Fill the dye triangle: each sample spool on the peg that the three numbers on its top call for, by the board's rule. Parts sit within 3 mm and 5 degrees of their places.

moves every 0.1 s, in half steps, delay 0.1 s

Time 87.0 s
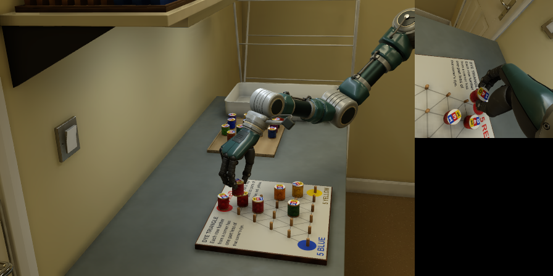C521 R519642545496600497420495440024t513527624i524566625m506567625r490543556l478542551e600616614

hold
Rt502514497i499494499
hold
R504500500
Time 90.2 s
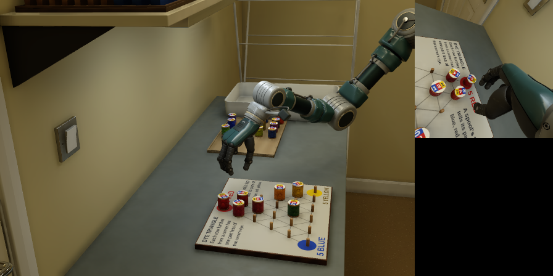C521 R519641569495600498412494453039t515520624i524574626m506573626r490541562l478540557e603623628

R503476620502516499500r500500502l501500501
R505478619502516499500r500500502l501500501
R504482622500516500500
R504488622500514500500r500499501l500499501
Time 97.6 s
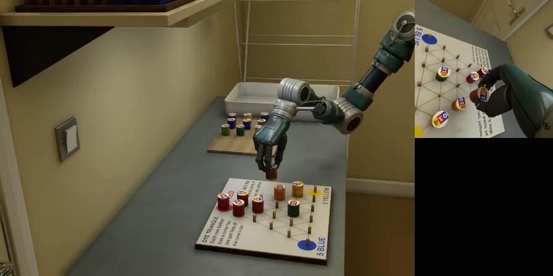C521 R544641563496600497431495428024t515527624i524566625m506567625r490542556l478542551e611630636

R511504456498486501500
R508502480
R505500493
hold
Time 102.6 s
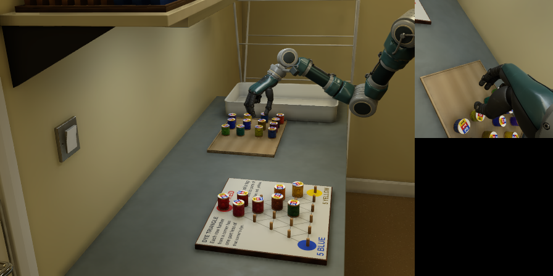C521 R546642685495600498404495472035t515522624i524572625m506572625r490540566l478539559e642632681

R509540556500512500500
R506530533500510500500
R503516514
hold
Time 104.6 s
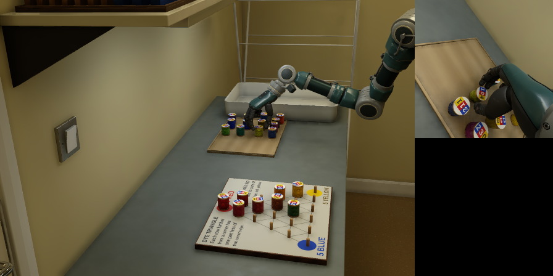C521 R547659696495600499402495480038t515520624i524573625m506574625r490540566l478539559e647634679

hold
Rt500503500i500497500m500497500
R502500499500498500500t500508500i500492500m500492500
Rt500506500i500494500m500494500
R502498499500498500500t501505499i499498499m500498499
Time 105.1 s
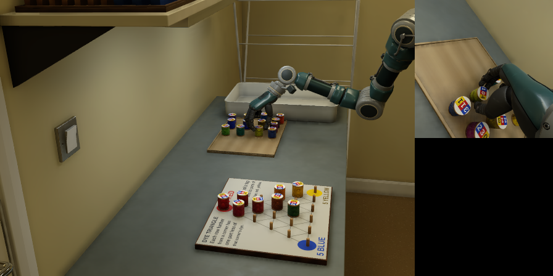C521 R547660696495600499402495479031t515523624i524570625m506570625r490540566l478539559e647634679

R502498499500498500500t501509498i499497499m500497498r500500497l501500498
R502496499t501514497i499494499m500494498e492500497
R501480497501498502500t501512497i499494499r500500497l501500497
R500458496t501512497i499493498m500493498r500500497
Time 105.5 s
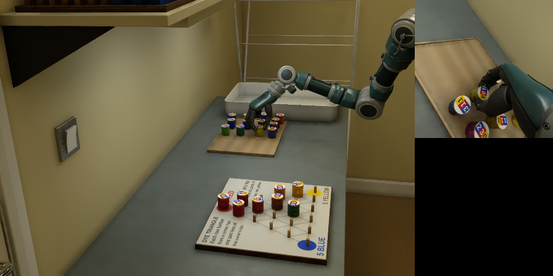C521 R547660696495600499403495478025t515528624i524568625m506568625r490540563l479539558e647634680

R501428493500494500500i499492498l501500498
R498412483500492500500r500500497l500500498
R491422448500490500500l500500498
R485448411500490500500r500501497l500501498
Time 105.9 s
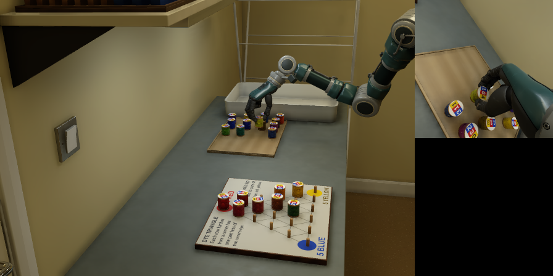C521 R547650695494600499403494475024t515528624i524567625m506567625r490540561l479539555e644632683

R482474388500488500500
R481488381500488500500
R485498379499490498500t500513497r500501498l500501498
R488500380500490500500e474512462
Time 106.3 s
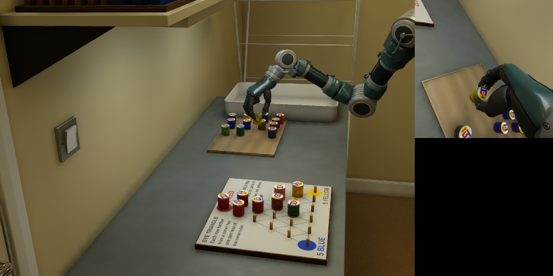C521 R543641675494600499406494467024t515528624i524567625m506567625r490541558l479540553e640632680

R490500381500490500500
R495498381500488500500i499494498r500502499l500501499
R499498381500490500500
R506498380498490501500
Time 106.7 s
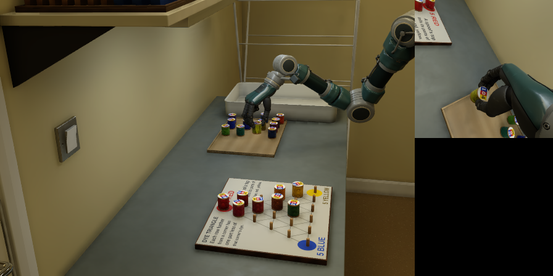C521 R541641651495600499408495461024t514527624i524566625m506567625r490542556l478541551e635634673

R511498382498490501500
R515498382500488500500
R523500383500488500500
R528500384498490501500e491514448
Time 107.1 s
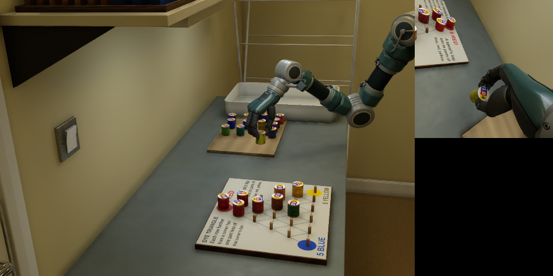C521 R543641628495600498411495454024t514528624i524567625m506567625r490543556l478542551e631636665

R535498385498490501500e495514446
R539496388500490500500e495512446
R544498389500488500500
R550500391500488500500
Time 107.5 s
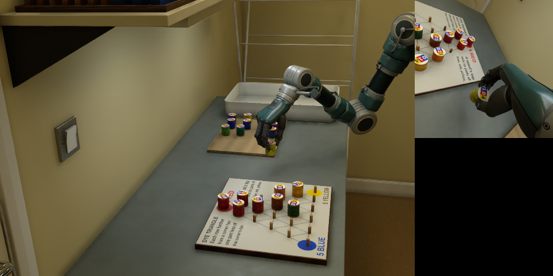C521 R549641605495600498415495448024t514528624i524567625m506567625r490543556l478542551e630639654

R553498394498490501500
R556498395498490501500t502513496i499494499
R559500395500490500500
R559500397500488500500
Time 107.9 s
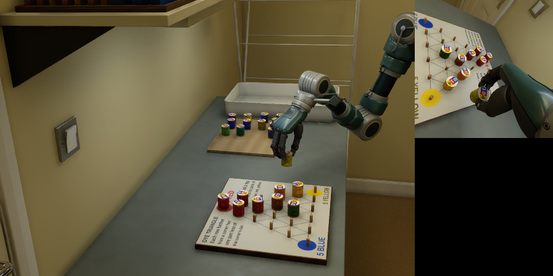C521 R559641583495600497419494442024t514528624i524567625m506567625r490543556l478542551e631640644

R557500405499488498500e494498467
R551500420497490499500e489496479
R538504442500492500500e493496486
R527504461500494500500
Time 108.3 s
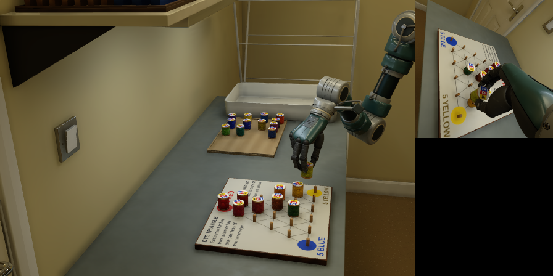C521 R570641564496600497423495436024t515528624i524567625m506567625r490543556l478542551e630640636

R515502481500496500500
R508500494
hold
hold
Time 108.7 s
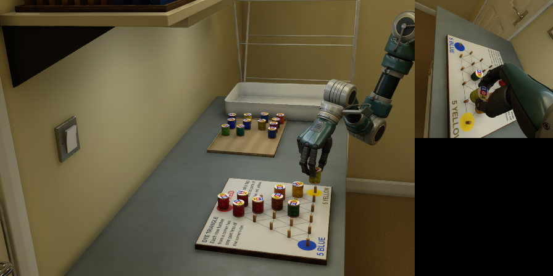C521 R573642559496600497425495434024t515528624i524567625m506567625r490543556l478542551e631640634

hold
hold
hold
R504500503
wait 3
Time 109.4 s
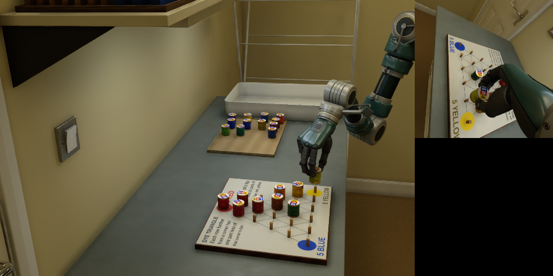C521 R573642559496600497425495434024t515528624i524567625m506567625r490543556l478542551e631640634

R504520498
R504538498
R506548499
R504542500
R503538501
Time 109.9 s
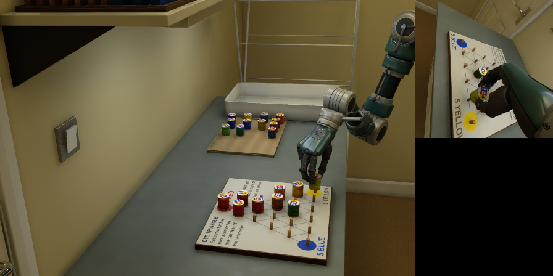C521 R573648559496600497425495434024t515528624i524567625m506567625r490543556l478542551e633641636

R502534499
R502528499
R503526501
R503518501
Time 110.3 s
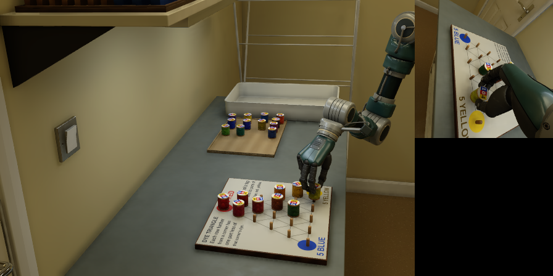C521 R573655559496600497425495434024t515528624i524567625m506567625r490543556l478542551e636642638

R503512501
hold
R502502499
hold
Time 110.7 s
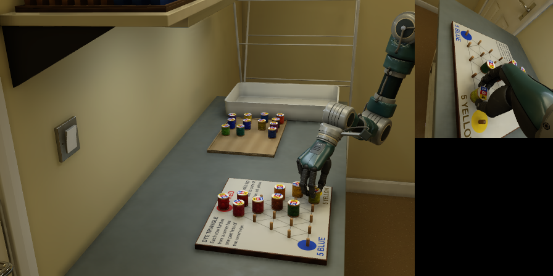C521 R573658559496600497425495434024t515528624i524567625m506567625r490543556l478542551e637643639

hold
R504500500
Rt501506498i500497499m500497499
R504500500500502500500t501500500i500499500m500499500e491498509
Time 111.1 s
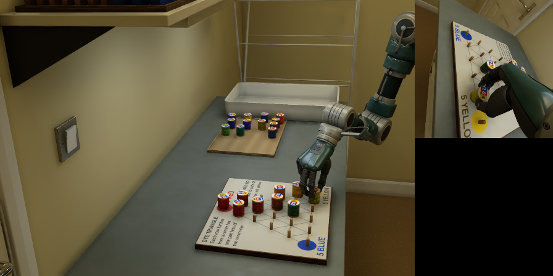C521 R573658559496600497425495434024t515528624i524567625m506567625r490543556l478542551e637643639

Rt500499500i500501500m500501500e484496513
R502500499500502500500t500499500i500502500m500502500e483496515
R502490499t500498500i500503500m500502500e484496508
R502470499t500497500i500503500m500503500e484494499
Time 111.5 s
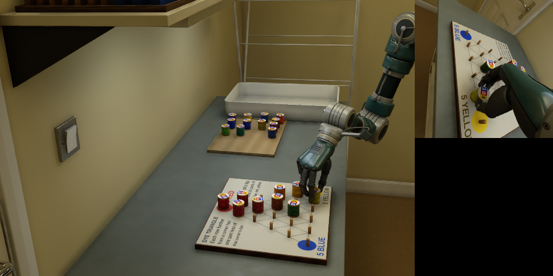C521 R573658559496600497425495434028t514526624i524568625m506569625r490543556l478542551e635642641

R496448513501506502500t500496500i500504500m500504500e480494497
R481436537501514502500m500503500r500499502l500499501
R464440566500520500500t501497500r500498506l501498505
R453450587500522500500r500499504l501497505
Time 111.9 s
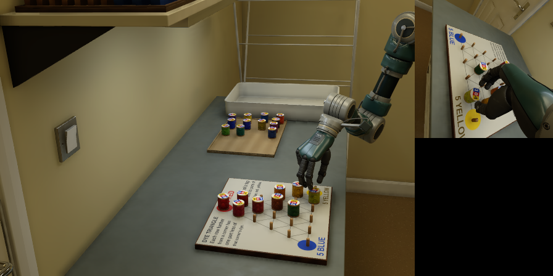C521 R572650562495600497422495438035t514522624i524573625m506573625r490543556l478542551e631641641

R450462600500522500500t500499501r500499506l501499505
R449468605500522500500r500499505l500500504
R450472604500520500500r500499505
R454476607500520500500r500500502l500500502
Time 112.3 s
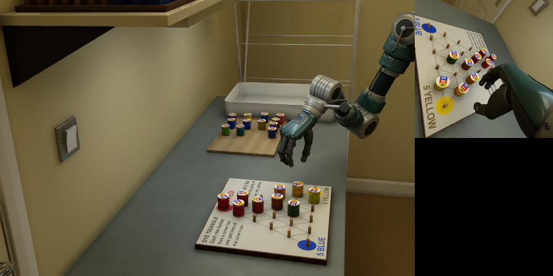C521 R561642581495600497413495450038t515520624i524573625m506573625r490540564l479539557e628639649

R458480610500522500500
R461480612501522502500
R468484613503522501500
R477488616502522499500
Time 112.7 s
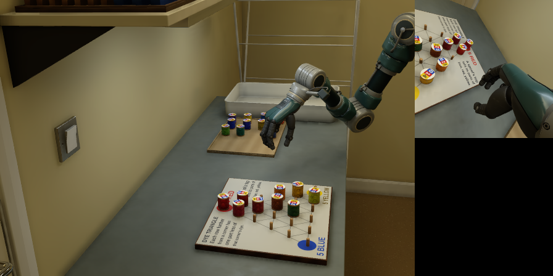C521 R552637603495600497407494464038t515520625i524573625m506573625r490540566l479539559e628637659

R483494619500522500500
R490498620500522500500
R499502620501522502500
R505506619503522501500
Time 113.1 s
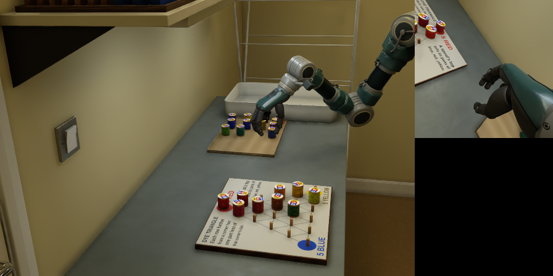C521 R547636626495600498403495478038t515520625i524573625m506573625r490540566l479539559e632635668

R511512618502522499500
R518518617500522500500
R522520617500522500500
R528522616501522502500
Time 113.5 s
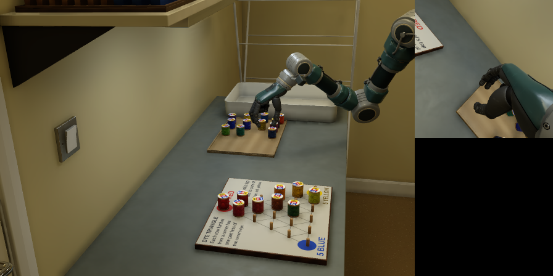C521 R548638650495600499400495493038t515520625i524573625m506573625r490540566l479539559e641635675

R532524614503522501500
R536528612502522499500
R534528604502522499500
R533530593500522500500
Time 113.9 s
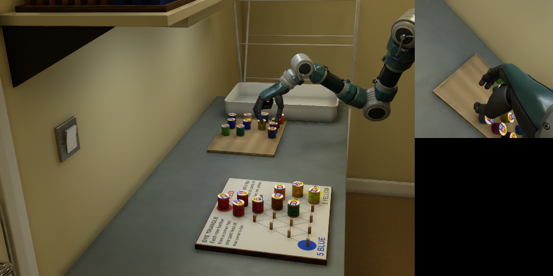C521 R554643674495600500400495508038t515520625i524573625m506573625r490540566l479539559e653635679

R526528572500520500500
R519526549500516500500
R508516525
R505508509502504499500
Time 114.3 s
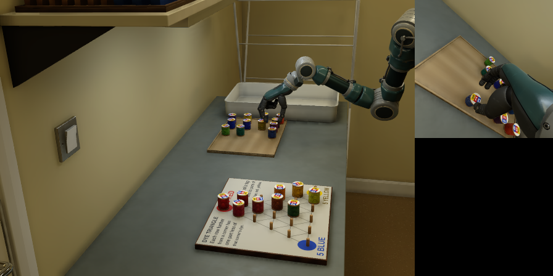C521 R559649689495600501402495521038t515520625i524573625m506573625r490540566l479539559e660635679

hold
hold
hold
hold
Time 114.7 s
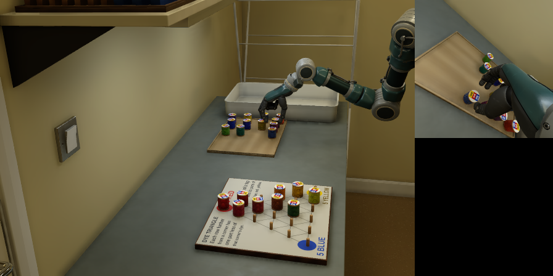C521 R559650691495600501403495523038t515520625i524573625m506573625r490540566l479539559e661635679

hold
R498498496
hold
R500500496
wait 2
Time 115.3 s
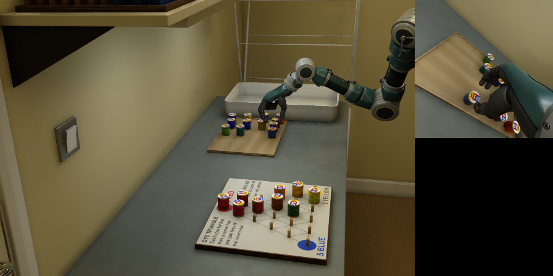C521 R559650690495600501403495523038t515520625i524573625m506573625r490540566l479539559e660635679

hold
R502514499
R501530497
R501540497
R501538497
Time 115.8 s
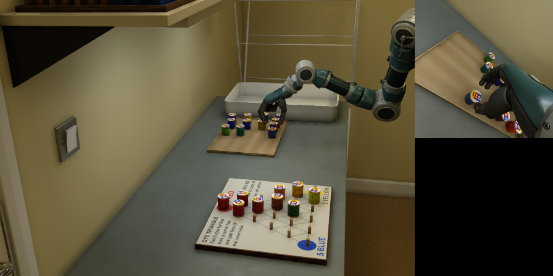C521 R559653690495600501403495523038t515520625i524573625m506573625r490540566l479539559e661636678

R502528499
R502518499
R502508499
hold
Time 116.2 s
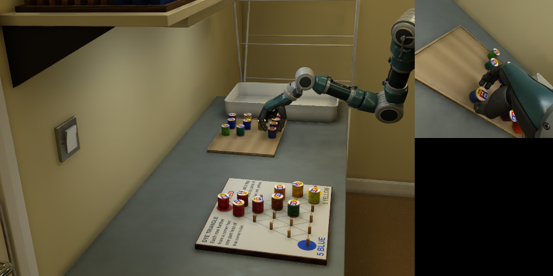C521 R559659690495600501403495523038t515520625i524573625m506573625r490540566l479539559e663637676

R501500497
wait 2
Rt500507500i500495500m500495500
R502498499501498502500t500512500i500489500m500489500
Rt500505499i500494500m500495500
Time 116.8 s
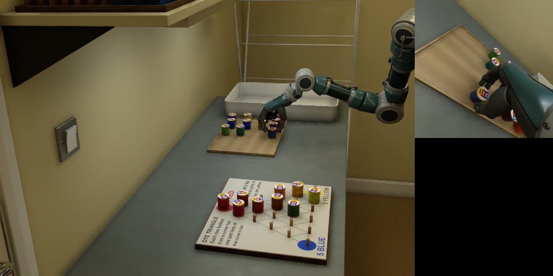C521 R559660690495600501403495523035t515522625i524572625m506572625r490540566l479539559e663637676

R502498499500498500500t501505498i499499499m500499499
R502500499500498500500t501511497i499498499m500498498r500500497l500500498
R502496499500496500500t502515496i499495498m500495498l501500497
R502480499t501513497r500500497
